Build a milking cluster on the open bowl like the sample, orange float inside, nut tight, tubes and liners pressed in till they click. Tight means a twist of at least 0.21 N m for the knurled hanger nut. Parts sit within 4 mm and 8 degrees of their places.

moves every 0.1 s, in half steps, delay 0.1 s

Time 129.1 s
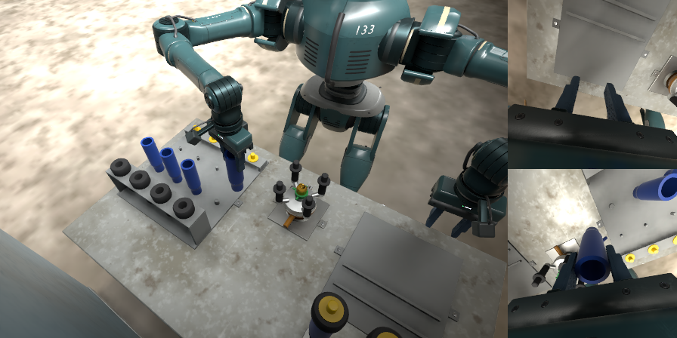C550 R483643370500600500432500573043e442591434 L595651327500600500413500550040e659595366

R587444467500528500500
R594454467500530500500
R596464466500532500500
R598474467498532499500
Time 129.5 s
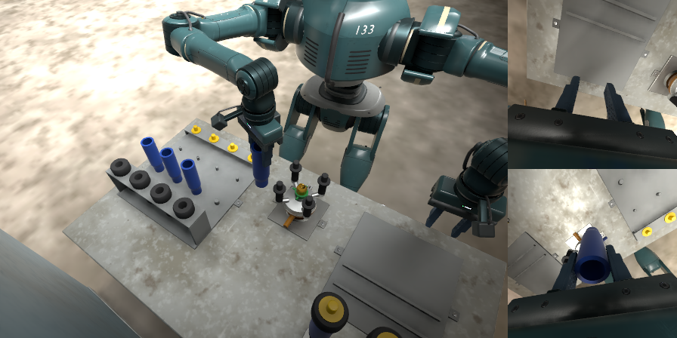C550 R501632364500600501448499586043e453584422 L595651327500600500413500550040e659595366

R598482467498532499500e577478448
R593494469498530499500e575482456
R582504471499528502500
R556520481500520500500
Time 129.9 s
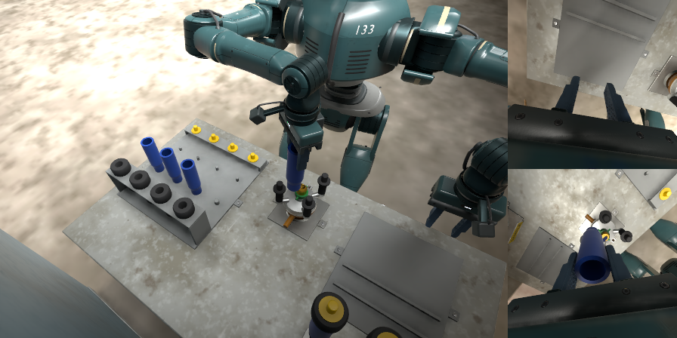C550 R521628358500600500469500595043e469580411 L595651327500600500413500550040e659595366

R530528488500510500500
R510522495
hold
R500500500498500499500
